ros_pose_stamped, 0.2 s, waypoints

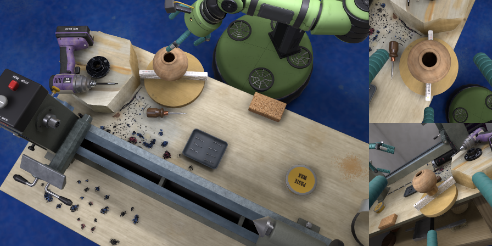R 455 -24 1123, 62 78 -7, 78 -63 -1, 102. L 538 308 1143, 56 -23 -80, 4 -95 30, 102. Camera 637 826 1991, -4 -31 -95, -95 32 -6
right_pose: {position: {x: 0.4547, y: -0.0239, z: 1.1226}, orientation: {x: -0.661, y: -0.312, z: -0.613, w: 0.299}}
right_gripper: {position: 0.1019}
left_pose: {position: {x: 0.5384, y: 0.3078, z: 1.1432}, orientation: {x: 0.946, y: 0.063, z: 0.286, w: 0.141}}
left_gripper: {position: 0.1016}

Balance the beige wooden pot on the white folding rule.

finished: true
